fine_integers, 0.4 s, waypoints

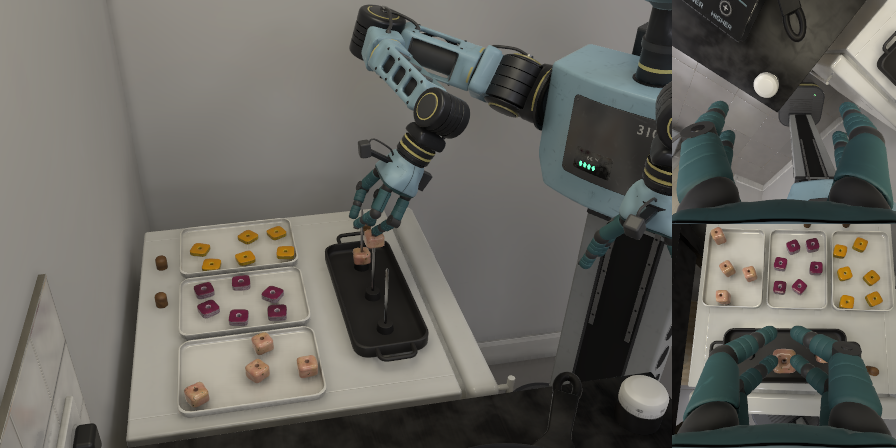R 426 -280 175, 46 -30 -84, -55 -84 0, 13, tips 19 -14 130, 19 14 130, -19 15 130, -19 -15 130. L 399 164 284, 0 0 -100, 0 -100 0, 112, tips 19 66 131, 19 -66 131, -19 -66 131, -19 66 131. Base. Camera 1164 384 837, -59 -59 -56, -70 71 -1
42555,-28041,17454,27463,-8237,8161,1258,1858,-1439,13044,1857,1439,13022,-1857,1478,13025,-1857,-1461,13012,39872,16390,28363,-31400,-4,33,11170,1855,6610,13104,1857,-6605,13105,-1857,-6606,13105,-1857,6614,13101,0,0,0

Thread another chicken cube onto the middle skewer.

42527,-27979,12014,27500,-8144,8181,0,1858,-588,12770,1857,134,12653,-1857,250,12636,-1857,-270,12628,39857,16392,28364,-31386,-4,38,11170,1856,6610,13104,1857,-6605,13106,-1857,-6606,13105,-1857,6614,13101,8,-4,-1
